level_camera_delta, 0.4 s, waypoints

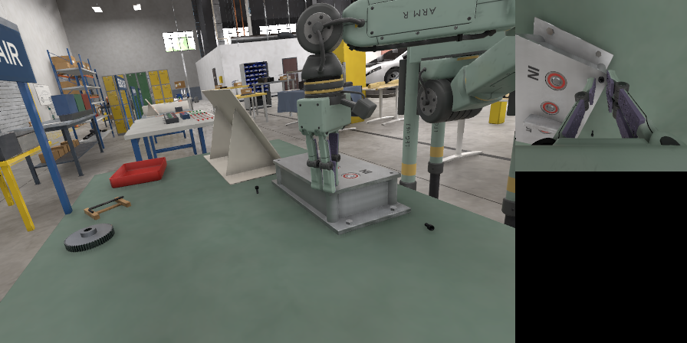R 105 187 491, -1 100 0, -73 0 -68, 18. Base. Camera 1139, -4 30 95, 99 12 0

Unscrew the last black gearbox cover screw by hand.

R503499502500563500500 B500500500
